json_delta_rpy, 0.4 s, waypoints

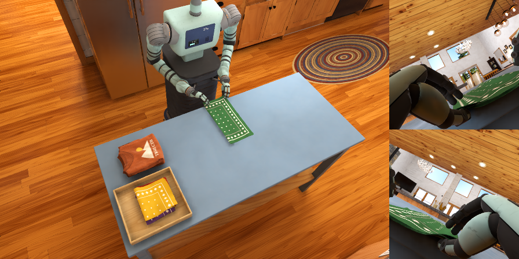R 340 -61 856, 69 43 -57, 64 -1 77, 18, tips 13 23 105, 17 54 105, 4 53 106. L 341 65 854, 69 -44 -58, -64 0 -77, 18, tips 13 -23 105, 18 -53 105, 4 -54 105. Base. Camera 1237 -628 2098, -50 27 -82, 44 90 3

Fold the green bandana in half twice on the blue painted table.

{"right": {"position": {"x": 0.1, "y": 0.3, "z": -1.3}, "grip": 0.14, "thumb": {"thumb_x": 0.1, "thumb_y": 5.3, "thumb_z": -0.7}, "index": {"index_x": 0.0, "index_y": -3.5, "index_z": -0.7}, "middle": {"middle_x": 0.0, "middle_y": -2.5, "middle_z": -0.7}}, "left": {"position": {"x": 0.0, "y": 0.3, "z": -0.2}, "rotation": {"roll": -0.1, "pitch": -0.8, "yaw": 0.0}, "grip": 0.10, "thumb": {"thumb_x": 0.0, "thumb_y": -8.9, "thumb_z": -2.4}, "index": {"index_x": 0.0, "index_y": 5.8, "index_z": -1.5}, "middle": {"middle_x": -0.1, "middle_y": 2.7, "middle_z": -1.5}}, "base": {"forward": -0.1, "left": -0.4, "turn_left": 0.0}}
